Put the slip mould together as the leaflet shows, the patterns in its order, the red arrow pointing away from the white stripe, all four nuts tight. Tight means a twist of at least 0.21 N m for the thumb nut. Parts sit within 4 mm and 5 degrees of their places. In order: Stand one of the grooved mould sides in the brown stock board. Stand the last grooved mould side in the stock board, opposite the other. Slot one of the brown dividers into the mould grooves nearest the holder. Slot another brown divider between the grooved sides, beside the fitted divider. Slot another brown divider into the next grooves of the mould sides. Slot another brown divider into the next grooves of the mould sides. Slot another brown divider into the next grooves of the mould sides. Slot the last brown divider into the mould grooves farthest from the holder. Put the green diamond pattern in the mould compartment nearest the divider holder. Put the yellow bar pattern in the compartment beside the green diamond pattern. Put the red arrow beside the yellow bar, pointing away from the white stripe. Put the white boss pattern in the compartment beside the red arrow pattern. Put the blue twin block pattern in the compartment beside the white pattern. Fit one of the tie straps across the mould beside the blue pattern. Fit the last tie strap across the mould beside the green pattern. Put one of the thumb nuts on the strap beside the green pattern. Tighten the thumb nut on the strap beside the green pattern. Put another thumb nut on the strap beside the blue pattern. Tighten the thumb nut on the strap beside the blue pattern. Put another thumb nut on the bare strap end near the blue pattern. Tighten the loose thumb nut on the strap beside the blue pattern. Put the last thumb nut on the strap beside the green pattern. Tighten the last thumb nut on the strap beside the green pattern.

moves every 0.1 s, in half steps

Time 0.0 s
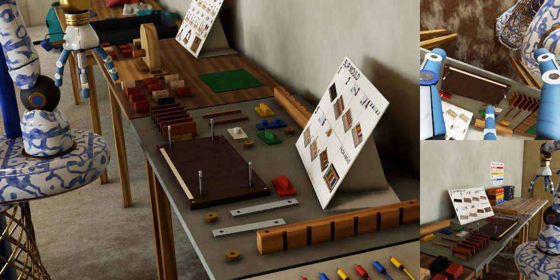C522 R415617654500600500485501599142t500418647i571541647m429541647e351559704

hold
R500494500
R500482500e500482500
R500466500e500464500
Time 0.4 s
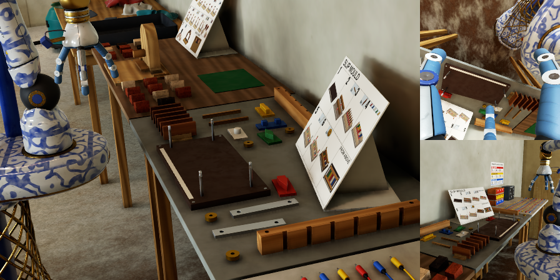C522 R415614654500600500485501599142t500418647i571541647m429541647e351558704

R500452500e500454500
R500446500e502456500
R500450500e502458500
R500456500e500458500
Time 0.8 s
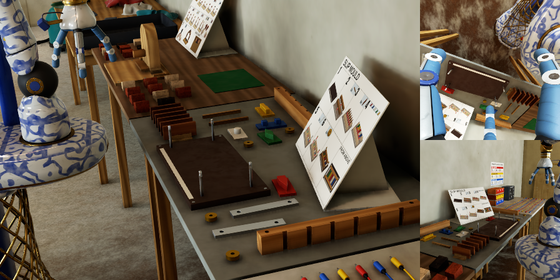C522 R415604654500600499485501599142t500418647i571541647m429541647e351548704

R500460500e500458500
R500462500e500458500
R500474500e500460500
Re498476500
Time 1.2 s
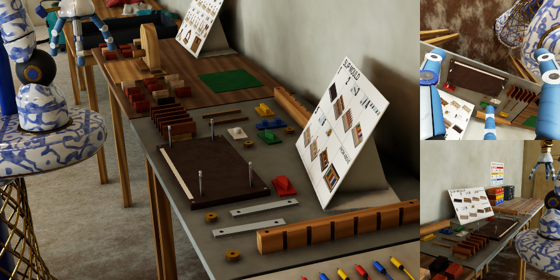C522 R415597654500600500485501599142t500418647i571541647m429541647e351539704

hold
R500498500
hold
hold
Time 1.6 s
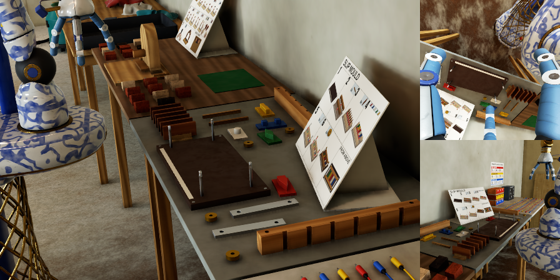C522 R415597654500600499485501599142t500418647i571541647m429541647e351538704

B501499500
B504494500
B509485500
B515475500
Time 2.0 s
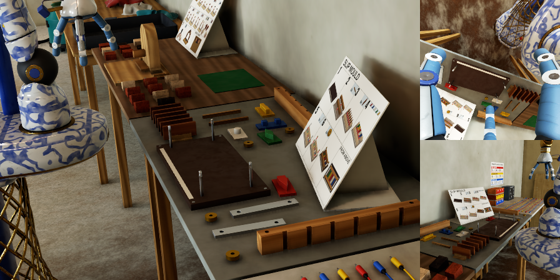C522 R418597650501600499485501599142t500418647i571541647m429541647e353538701

B520466501
B524458501
B528451501
B532446500
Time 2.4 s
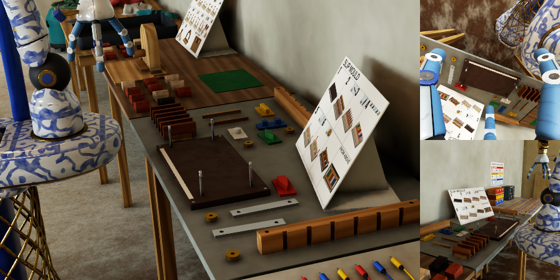C522 R432597633501600499485501599142t500418647i571541647m429541647e366538686

B534443500
B535441501
B535441501
R500500500 B534443501
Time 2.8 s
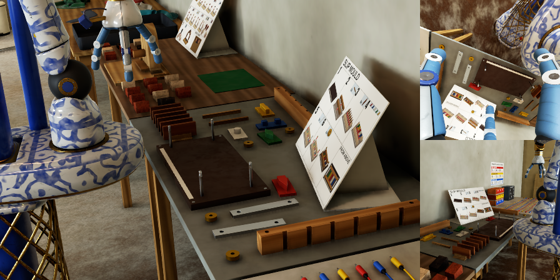C522 R448597614500600499485501599142t500418647i571541647m429541647e384538664

B531447501
B528452501
B524459500
B520466500
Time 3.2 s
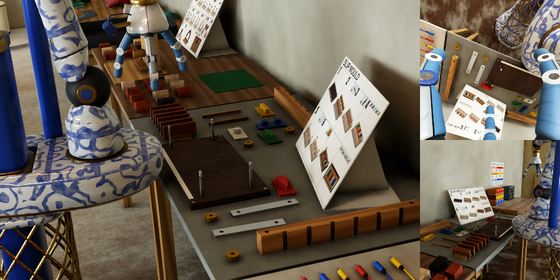C522 R465597594500600500485500599142t500418647i571541647m429541647e399538646

B515476500
B509486500
hold
hold
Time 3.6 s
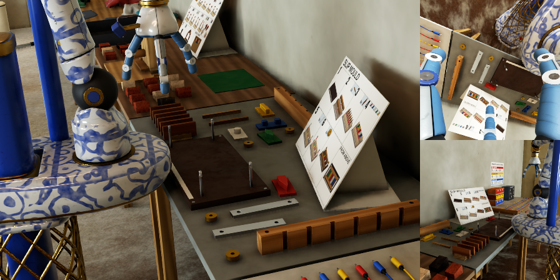C522 R469597589500600500485500599142t500418647i571541647m429541647e404538640

hold
hold
R518514499t500502500i499499500m501499500
R537528498500498500500t500507500i494497500m506497500
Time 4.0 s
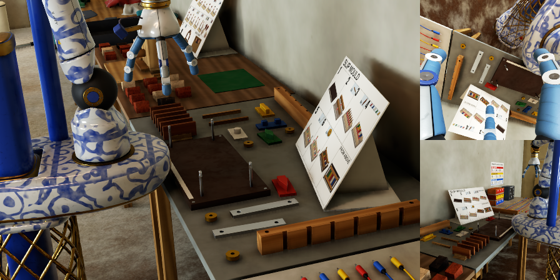C522 R470599589500600500485500599142t500420647i570540647m430540647e405538640

R563544496t500512500i490494500m510494500
R580558493500498500500t500511500i490495500m510495500
R590566493500496500500t500508499i491495499m509495499
R596570494t500506500i491495500m509495500
